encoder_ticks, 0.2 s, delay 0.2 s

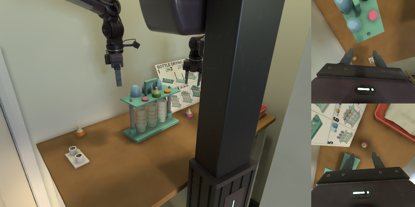R joints -16 -3 13 113 -8 -89 43, 388 -291 204, 13 -4 -99, -74 -67 -7, 53. L joints 87 38 -110 115 -69 -13 58, 384 121 287, 3 -3 -100, -95 30 -4, 61. Torso joints 945. Base. Camera -421 394 556, 79 -45 -41, -50 -87 -1
1864,2011,2193,3333,1954,1039,2542,53,3037,2476,798,3354,1261,1904,2709,61,945,0,0,2048

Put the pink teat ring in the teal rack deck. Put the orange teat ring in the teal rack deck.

1863,2019,2187,3323,1948,1047,2535,56,3020,2558,780,3336,1312,1876,2790,61,944,0,0,2048
